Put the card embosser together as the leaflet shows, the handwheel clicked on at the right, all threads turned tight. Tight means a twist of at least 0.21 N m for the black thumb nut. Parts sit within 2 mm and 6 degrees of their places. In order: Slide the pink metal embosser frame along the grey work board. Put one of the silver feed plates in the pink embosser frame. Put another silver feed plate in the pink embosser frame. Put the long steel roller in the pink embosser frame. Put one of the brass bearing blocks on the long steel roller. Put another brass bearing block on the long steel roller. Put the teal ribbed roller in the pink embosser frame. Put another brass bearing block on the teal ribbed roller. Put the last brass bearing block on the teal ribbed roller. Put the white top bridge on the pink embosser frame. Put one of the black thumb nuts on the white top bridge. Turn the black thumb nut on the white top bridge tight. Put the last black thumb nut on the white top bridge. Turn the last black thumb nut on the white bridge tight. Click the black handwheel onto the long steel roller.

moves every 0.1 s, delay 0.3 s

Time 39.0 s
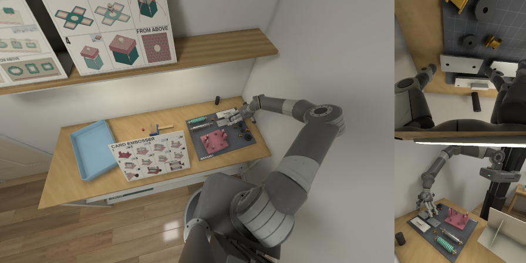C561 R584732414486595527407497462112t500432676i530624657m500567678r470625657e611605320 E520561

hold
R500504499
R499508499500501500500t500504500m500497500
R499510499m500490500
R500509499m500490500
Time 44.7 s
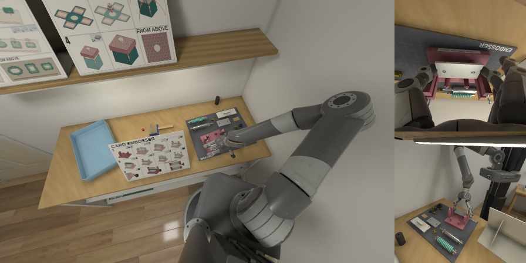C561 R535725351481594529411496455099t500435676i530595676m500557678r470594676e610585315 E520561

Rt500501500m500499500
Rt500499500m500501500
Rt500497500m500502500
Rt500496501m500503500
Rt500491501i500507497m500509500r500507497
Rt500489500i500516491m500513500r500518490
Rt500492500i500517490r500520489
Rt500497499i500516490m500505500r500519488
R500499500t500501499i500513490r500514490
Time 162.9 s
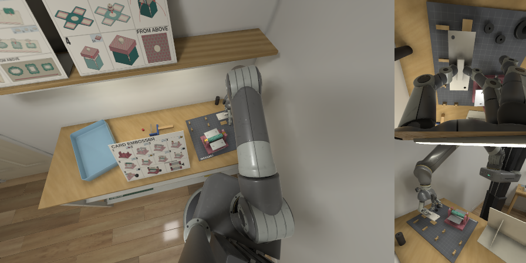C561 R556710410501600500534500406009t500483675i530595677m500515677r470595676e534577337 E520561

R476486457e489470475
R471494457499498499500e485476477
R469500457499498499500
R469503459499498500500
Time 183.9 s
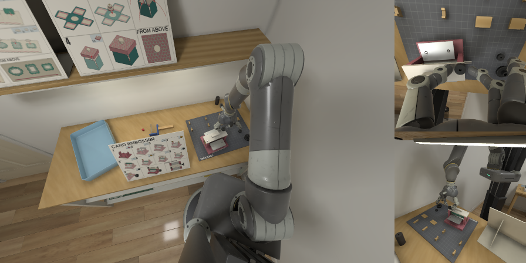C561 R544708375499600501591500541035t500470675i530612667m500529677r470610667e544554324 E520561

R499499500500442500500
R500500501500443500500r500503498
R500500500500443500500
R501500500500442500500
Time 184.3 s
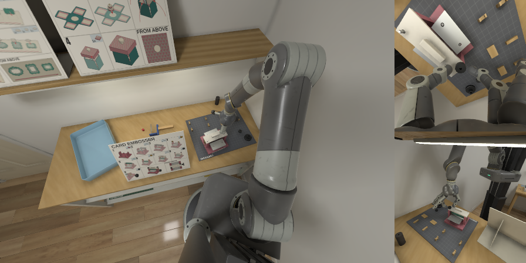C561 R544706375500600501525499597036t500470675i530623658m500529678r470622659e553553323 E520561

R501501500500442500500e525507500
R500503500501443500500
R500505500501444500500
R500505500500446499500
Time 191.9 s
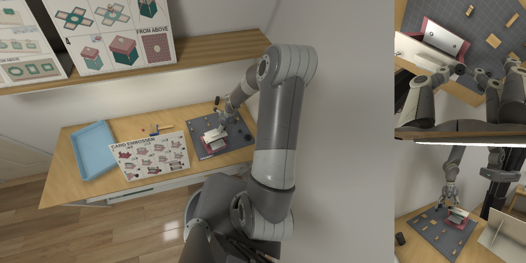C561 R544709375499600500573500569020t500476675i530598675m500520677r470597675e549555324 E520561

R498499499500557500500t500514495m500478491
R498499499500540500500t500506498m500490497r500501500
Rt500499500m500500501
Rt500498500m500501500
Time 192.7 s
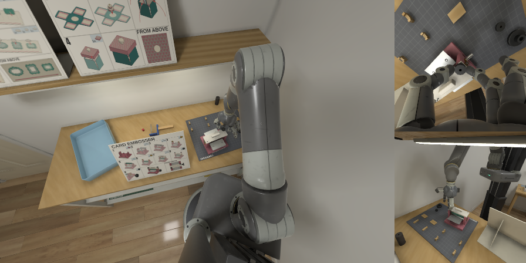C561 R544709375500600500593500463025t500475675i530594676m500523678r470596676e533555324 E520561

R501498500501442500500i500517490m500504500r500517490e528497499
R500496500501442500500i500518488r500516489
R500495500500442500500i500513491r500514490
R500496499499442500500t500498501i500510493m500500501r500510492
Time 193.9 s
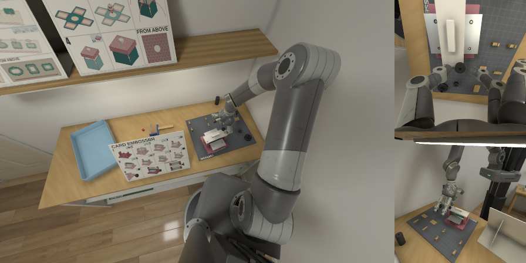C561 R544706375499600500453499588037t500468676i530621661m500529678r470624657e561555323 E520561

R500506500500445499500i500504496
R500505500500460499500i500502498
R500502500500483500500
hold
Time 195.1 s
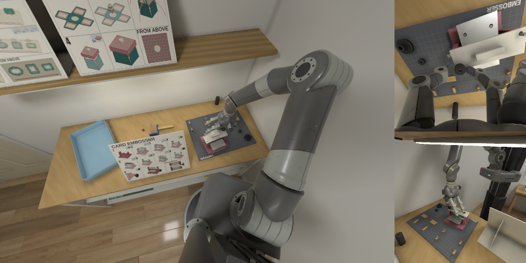C561 R544709375500600500400500494027t500472676i530625657m500522678r470624657e573560324 E520561

R500500500500525500500t500506497i500496503m500488496r500497503
R500500500500545500500t500512495i500493506m500478492r500494505e488495500
R500499499500554500500t500516493i500493506m500474488r500493506
R500499499500555501500i500492506m500475489r500492506
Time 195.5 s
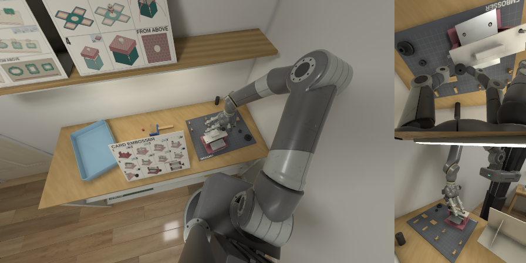C561 R544709375500600500400500503024t500475676i530625657m500523678r470624657e573560324 E520561

R500499499500556501500t500516494i500492506r500492506
R500499499499558500500i500492506r500492506
R500499499499558500500i500492505r500492505
R500499499500558500500i500492505r500492505
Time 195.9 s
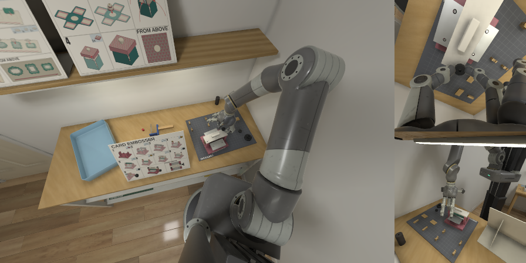C561 R544709375499600501434499575020t500477675i530616664m500520677r470616664e566557324 E520561

R500499499500558500500i500492505r500492505
R500499499500558500500i500492505r500492505
R500499499500558500500i500492504r500492505
R500498499500558501500
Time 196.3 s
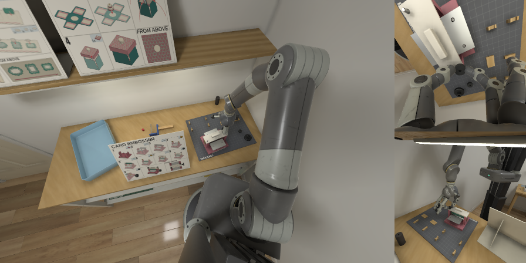C561 R544709375500600501518499598020t500477675i530606670m500520677r470607670e556555324 E520561

R500498499499558501500
R499499499499558500500i500496501r500499500
R499499499500558500500
R499498499500555500500t500512496i500498501m500479492
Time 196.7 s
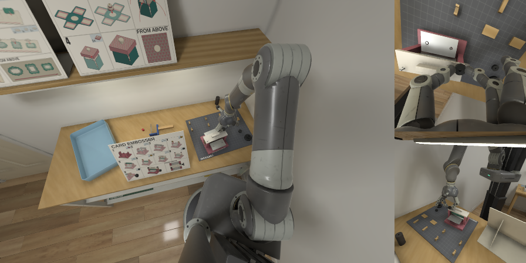C561 R544709375499600501588500547020t500477675i530598675m500520677r470599675e546554324 E520561

R499498499500535500500t500505499i500502500m500492498e488500499
Rt500499500i500503499m500501500
Rt500498500m500502500
R499499499500496500500t500497499m500503499
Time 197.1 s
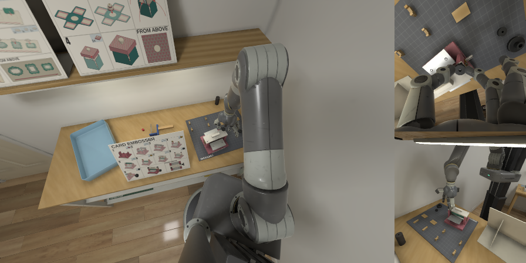C561 R544709375500600501593500463020t500477675i530595676m500521678r470598675e535555324 E520561

R500500500500477500500t500496499m500503499
R501500500500455500500t500495500i500512493m500506500r500512494
R501499500500444500500i500517490m500506500r500519489
R500498500500442500500t500497501i500516490m500504501r500519487
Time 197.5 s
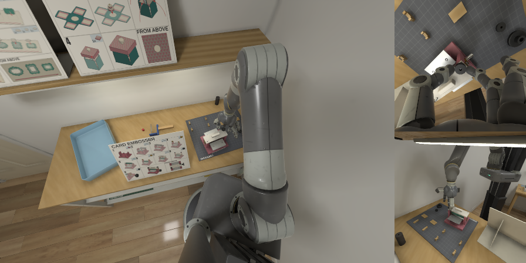C561 R544709375500600501595500468026t500474675i530597675m500524678r470598675e535555324 E520561

R500496500500442500500i500514491r500513490
R500495500500442500500i500511492r500508493
R500496499500443500500i500509493m500499500r500506495
R501497500500442500500t500499500r500504496
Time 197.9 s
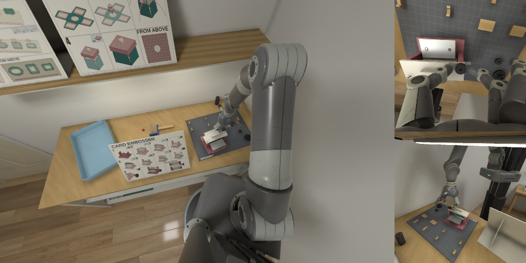C561 R544708375500600501580500560036t500470675i530615664m500530678r470618663e546554324 E520561

R500499500500442500500i500504496
R500500500500443500500i500503497
R500500499500443500500
R501500500500443500500i500504497
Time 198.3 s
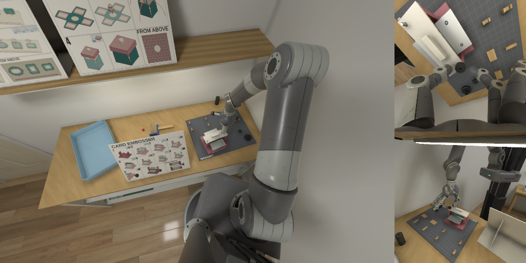C561 R544706375500600501514499599036t500469676i530623659m500529678r470623658e554553323 E520561

R501501500500442500500
R500503500500442500500i500502498
R500505500501444500500
R500505501501446500500
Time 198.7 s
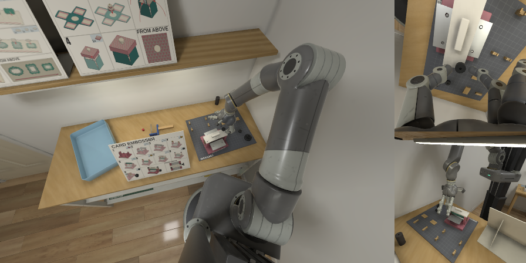C561 R544706375499600500431499573037t500469676i530624658m500529678r470624657e564555323 E520561

R500504500500464499500
R500502500500487500500
hold
hold
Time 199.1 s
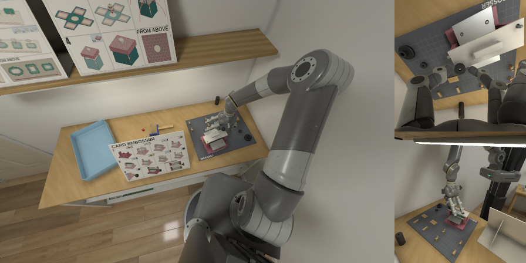C561 R544708375499600501400499499037t500469676i530625657m500529678r470624657e573559323 E520561

Rt500502500m500497500
R500500500500501500500t500510500m500495500
Rm500495500
R500499500500501500500t500505500m500495500
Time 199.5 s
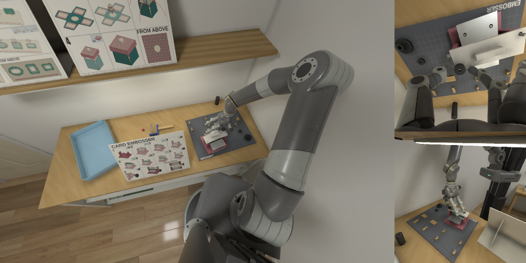C561 R544709375499600501400499493037t500469676i530625657m500529678r470624657e574560323 E520561

R499499500500501500500t500498500m500495500
R498500500500505500500t500503499m500496499
R499500500500525500500t500511496i500495504m500487495r500497503e494498501
R500500500500545500500t500519493i500493506m500479491r500494505
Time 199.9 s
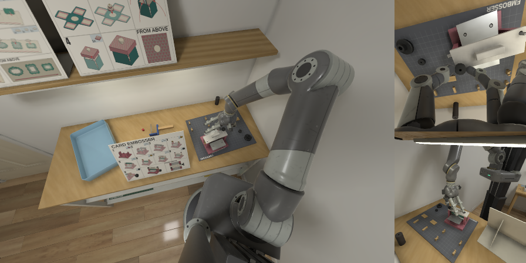C561 R544709375499600501400499495026t500474676i530625657m500523678r470624657e573560323 E520561

R500500499500554500500t500520493i500493506m500477490r500493506
R499499499499556500500i500492506m500476490r500492506
R499499499499556501500i500492506r500492506
R499499500500557501500i500492506r500492506
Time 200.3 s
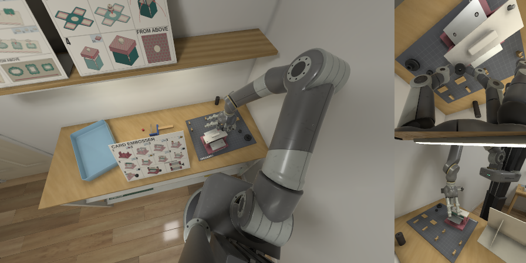C561 R544709375499600501409499541022t500476676i530620661m500521677r470621660e570559324 E520561

R499499499500558500500i500492505r500492505
R499499499499558500500i500492505r500492505
R499499500499558500500i500492505r500492505
R499499500500558500500i500492505r500492505
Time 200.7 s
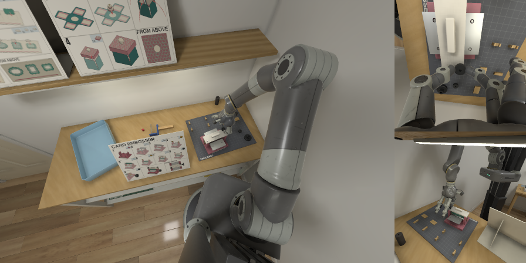C561 R544709375499600501485499599022t500476676i530610668m500521678r470610668e559556324 E520561

R499499499500558500500i500493504r500492504
R499499499500558500500i500496502r500493504
R499499500500558500500r500494503
R499499500500558501500i500498500
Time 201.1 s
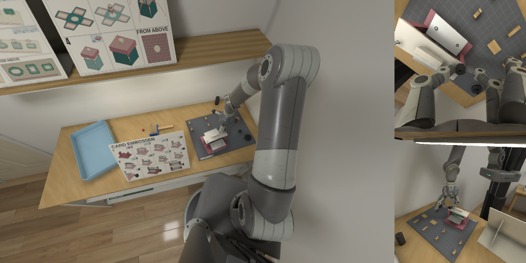C561 R544709375500600501568500574022t500477676i530600674m500522678r470601673e548555324 E520561

R499499500500558501500e480501499
R500499500499555500500t500514495i500499500m500479492
R499499500499535500500t500505498i500501500m500492497r500501500
R499499499500512500500t500499500m500501500
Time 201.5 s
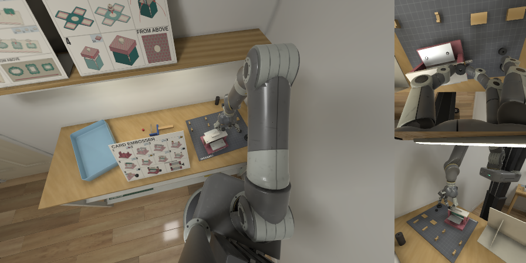C561 R544709375499600501600501504022t500477676i530597675m500522678r470595676e540555324 E520561

R500499499t500498500i500501500m500501500
R500499499500496500500t500497500m500502500
R500500500500477500500t500496500m500503500
R500500500500455500500t500494500i500512493m500505500r500513493
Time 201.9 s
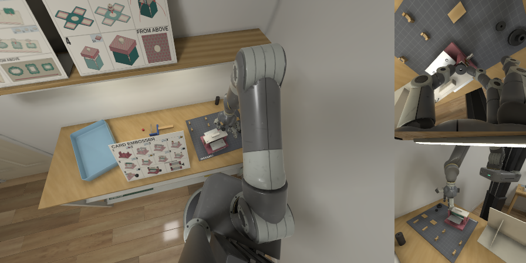C561 R544709375500600500592500462026t500475676i530598675m500524678r470596676e534555324 E520561

R501499500501444500500i500516490r500516491
R501497500501442500500i500516490m500502500r500515491
R500496500500442500500i500515489r500511492
R500495500500442500500i500511491r500509493
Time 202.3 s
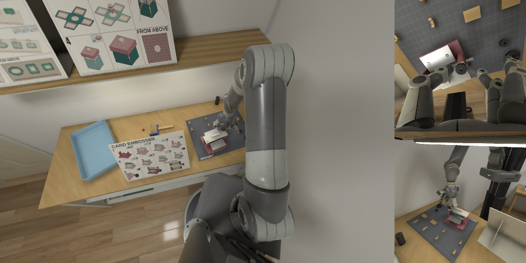C561 R544709375500600500600500507033t500471676i530604672m500528678r470603673e538555324 E520561

R500497498500443500500r500509493
R501497499500442500500i500504496r500508493
R500498500500442500500r500506495e526503499
R500500501500443500500
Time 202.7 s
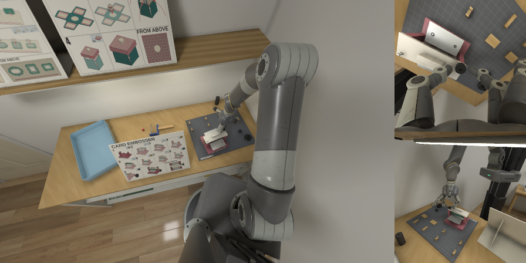C561 R544707375499600501546499589036t500470676i530622659m500529678r470619662e551553323 E520561

R501500500500443499500
R500500500500443499500i500501500
R500501500500443500500
R500503500500442500500
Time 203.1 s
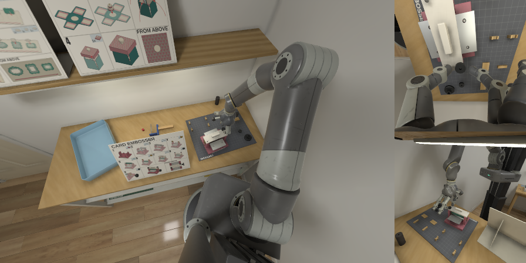C561 R544706375499600501470499595037t500469676i530624657m500529678r470625657e559554323 E520561

R501505500500443500500
R500506500500446500500
R500504500500465500500
R500501500501487500500
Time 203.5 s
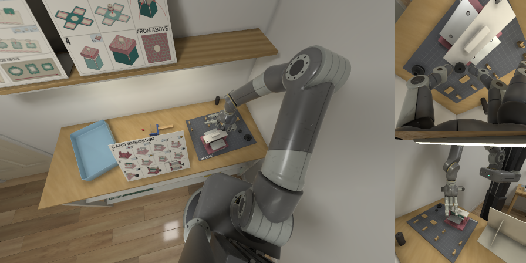C561 R544707375499600500403499525037t500469676i530625657m500529678r470625657e570558323 E520561

hold
hold
Rt500502500m500497500
R500500500500501500500t500505500m500490500
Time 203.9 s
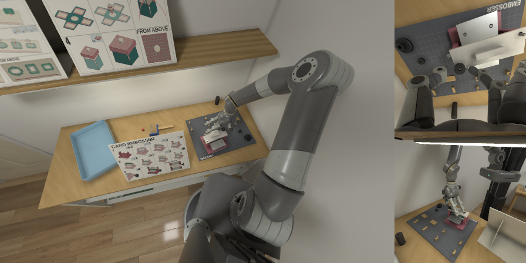C561 R544708375499600501400499493037t500469676i530625657m500529678r470625657e573560323 E520561

R500500500m500495500
R500500500500501500500t500505500m500495500
Rt500505500m500496500
R500500500500505500500t500505500
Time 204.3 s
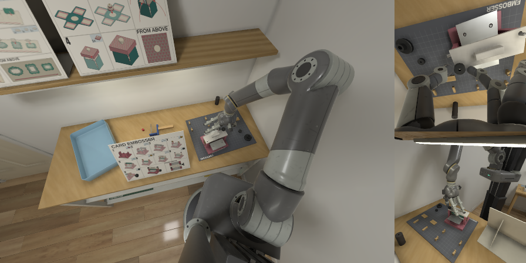C561 R544708375499600501400499494027t500473676i530625657m500523678r470625657e573560323 E520561

R500500500499524500500t500503499i500499501m500494498r500499501
R499500500499543500500t500509496i500496504m500484493r500496504e489496501
R499500499500552500500t500515494i500492507m500475489r500492507
R500500499500555500500t500516493i500491507r500491507
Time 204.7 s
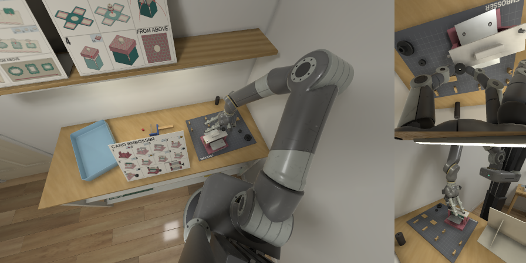C561 R544708375499600501400499503023t500475676i530625657m500522679r470625657e573560323 E520561

R500499499500556501500t500517494i500492507m500476490r500492507
R500499499500558501500i500492506r500492506
R500499499499558500500i500492505r500492505
R499499499499558500500i500492505m500475489r500492505
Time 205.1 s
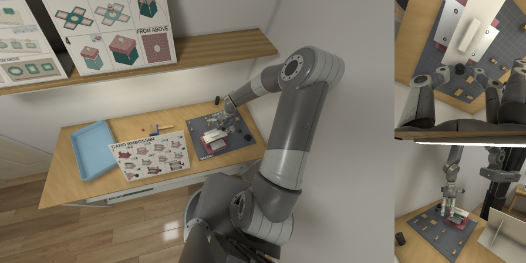C561 R544709375499600501441499581020t500476675i530615665m500520677r470615665e564557324 E520561

R499499499500558500500t500515494i500493504r500493504
R499499499500558500500i500492504r500493504
R499499499500558500500i500493504r500493504
R499499499500558501500i500493503r500494503
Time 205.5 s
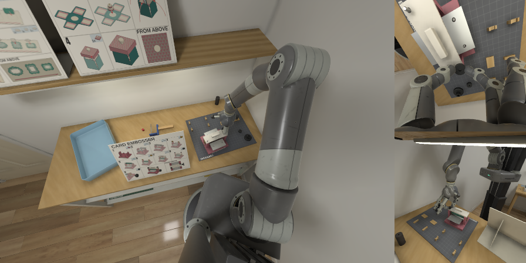C561 R544709375500600500516500599020t500477675i530607670m500520677r470607670e557555324 E520561

R499499499500558501500i500494503r500496502
R499499499499558500500
R498499499499558500500i500497501r500497501
R498499499500556500500t500513495m500478491
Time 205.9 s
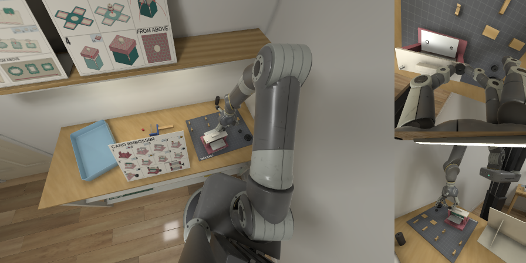C561 R544709375499600501587500549020t500477675i530599675m500520677r470599674e546554324 E520561

R499499499500538500500t500505498i500501500m500491497r500499500e487500499
R498499500500514500500t500499500m500501500r500502499
Rt500498500m500501500
R499499499500497500500t500497500m500502500
